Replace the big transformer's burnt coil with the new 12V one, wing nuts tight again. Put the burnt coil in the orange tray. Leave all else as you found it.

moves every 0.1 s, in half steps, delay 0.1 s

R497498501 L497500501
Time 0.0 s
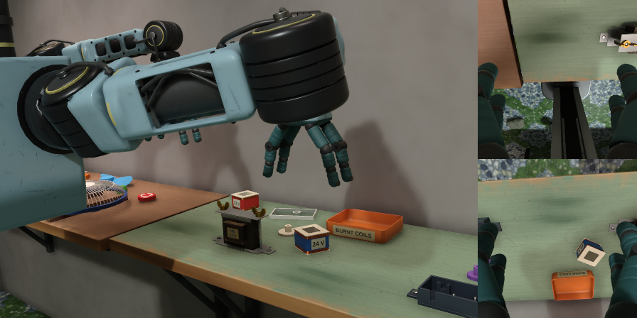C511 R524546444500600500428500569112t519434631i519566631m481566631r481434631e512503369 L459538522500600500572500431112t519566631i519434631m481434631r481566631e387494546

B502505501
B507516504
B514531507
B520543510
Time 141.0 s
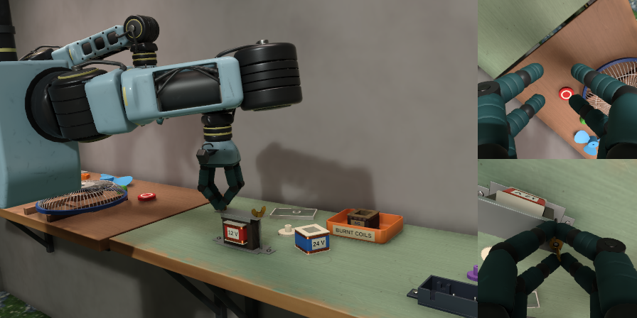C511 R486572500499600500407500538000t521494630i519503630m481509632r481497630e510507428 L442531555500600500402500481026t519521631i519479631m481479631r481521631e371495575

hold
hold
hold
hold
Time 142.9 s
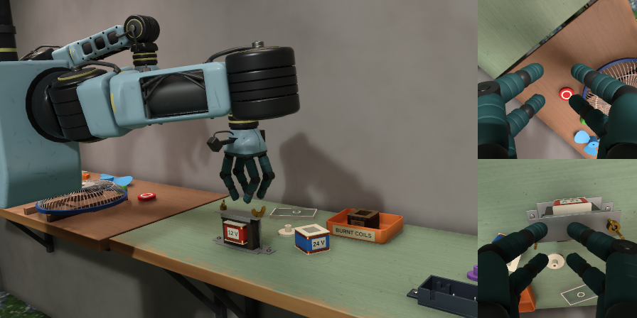C511 R503566486500600501437499577018t519483631i519517631m481517631r481482631e505509409 L443531555500600500402500481026t519521631i519479631m481479631r481521631e371495575

R511532488
R502530497
R498522499
hold
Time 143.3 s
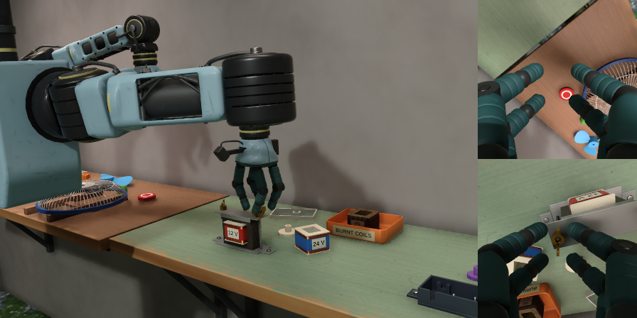C511 R505571484500600500444500583018t519483631i519517631m481517631r481482631e505510408 L443531555500600500402500481026t519521631i519479631m481479631r481521631e371495575

R497504498
hold
hold
R497498500
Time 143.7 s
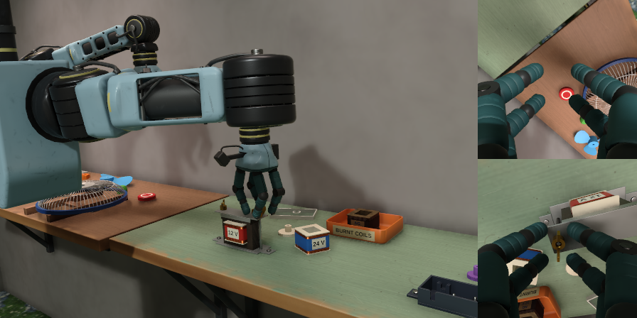C511 R505572484500600500444500583018t519483631i519517631m481517631r481482631e505510407 L443531555500600500402500481026t519521631i519479631m481479631r481521631e371495575

Rt500505500i500495500m500495500r500505500
R499498502500504500500
R498498503500506500500i500495500
Rt500505500i500495500m500495500r500505500
Rt500505500i500495500m500495500r500505500
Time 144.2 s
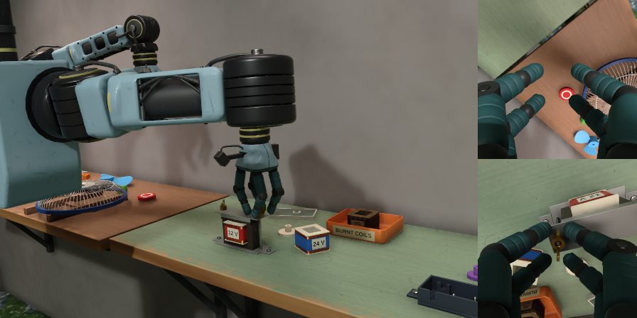C511 R505572484500600500445500584009t519488631i519513631m481513631r481487631e505510408 L443531555500600500402500481026t519521631i519479631m481479631r481521631e371495575

Rt500505500i500495500m500495500
Rt500505500i500495500m500495500r500505500
Rt500499500i500495500m500495500r500505500
Ri500499500m500499500r500505500
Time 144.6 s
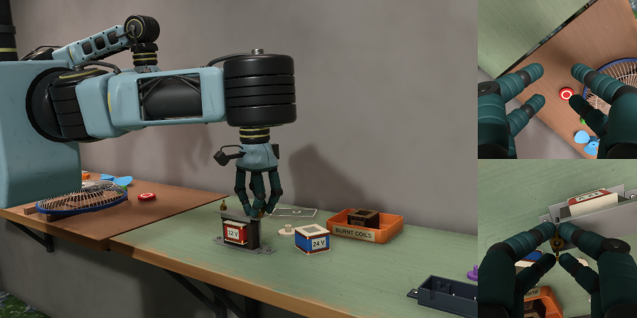C511 R505572484500600500446500584000t519492632i519508632m481508631r481491631e505510408 L443531555500600500402500481026t519521631i519479631m481479631r481521631e371495575

Rt500510495i500486493m500487493r500513494
Rt500520489i500474483m500475484r500525484
Rt500520490i500473483m500474483r500526483
hold
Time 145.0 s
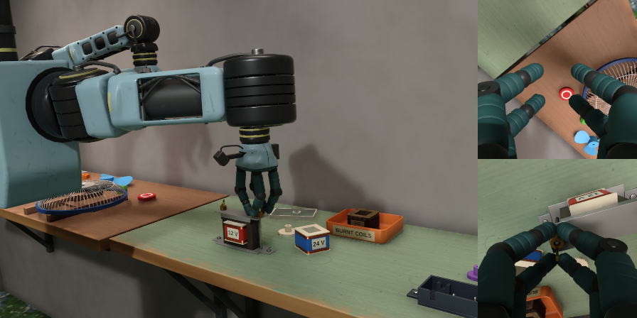C511 R505572484500600500446500584000t519493630i519506631m481506630r481494631e505510408 L443531555500600500402500481026t519521631i519479631m481479631r481521631e371495575

hold
hold
R496498499500540500500
R496498499500580500500e500496503
R496498499500608500500t499519490i500473482m500474483r500525483
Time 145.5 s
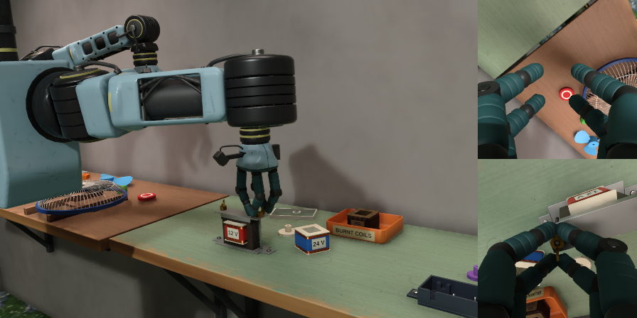C511 R505572484500600500463500593000t520493630i519506631m481506630r481494630e505510408 L443531555500600500402500481026t519521631i519479631m481479631r481521631e371495575

R496498499500612500500t499521488i500470479m500471480r500528480
R497498500500608500500t499523486i500467475m500468477r500531477
R497496500500604500500t499524485i500466474m500467475r500532475
R496496499501598498500r500532476e499496502
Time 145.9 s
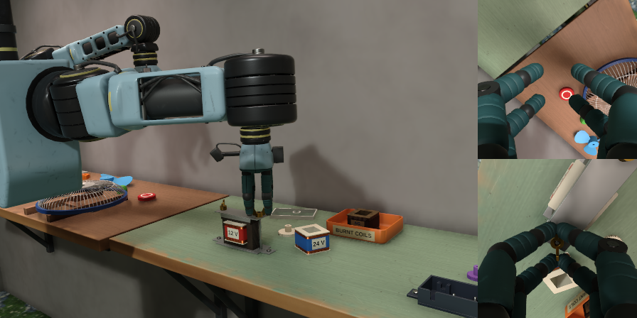C511 R505572484500600500526500597000t519493630i519506630m481506630r481495630e505510408 L443531555500600500402500481026t519521631i519479631m481479631r481521631e371495575

R494496501501594498500
R496496502500588500500
R496496502500584500500
R496496502500580500500
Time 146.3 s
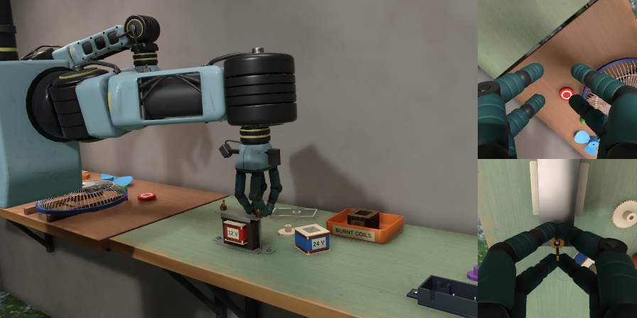C511 R505572484500600500572500570000t519493630i519505630m481506630r481495630e505510408 L443531555500600500402500481026t519521631i519479631m481479631r481521631e371495575

R496496502500576500500
R496496502500570500500
R496496502501566498500
R496496502501560498500
